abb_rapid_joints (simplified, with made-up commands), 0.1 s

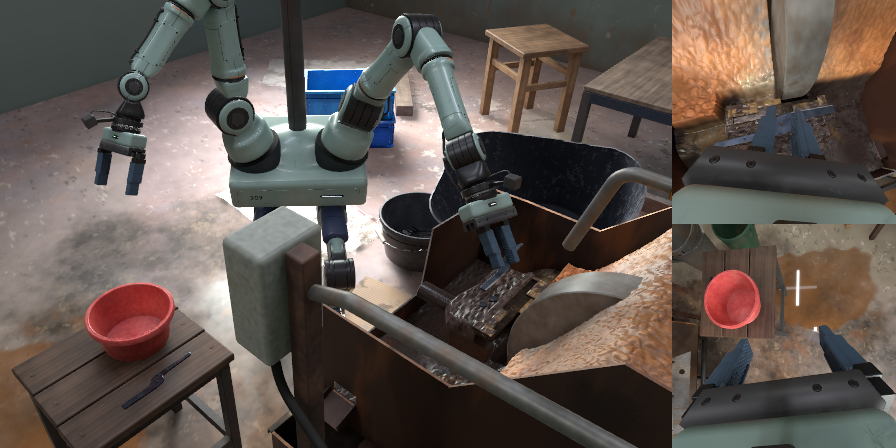R joints 60 -28 17 136 34 21 142, 227 -404 292, 44 -23 -87, -56 -82 -7, 94. L joints -9 16 -28 93 132 -11 44, 519 410 281, 65 29 -70, 40 -92 -1, 25. Torso joints 5. Camera 1415 55 1007, -82 3 -58, 4 100 0
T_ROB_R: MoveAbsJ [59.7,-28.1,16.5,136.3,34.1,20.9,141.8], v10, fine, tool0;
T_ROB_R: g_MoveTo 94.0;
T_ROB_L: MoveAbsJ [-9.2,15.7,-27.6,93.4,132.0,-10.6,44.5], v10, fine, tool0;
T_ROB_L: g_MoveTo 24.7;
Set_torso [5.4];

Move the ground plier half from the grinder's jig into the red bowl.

T_ROB_L: MoveAbsJ [-26.7,7.6,-36.9,104.3,111.4,-13.3,58.1], v800, fine, tool0;
T_ROB_L: g_MoveTo 0.5;
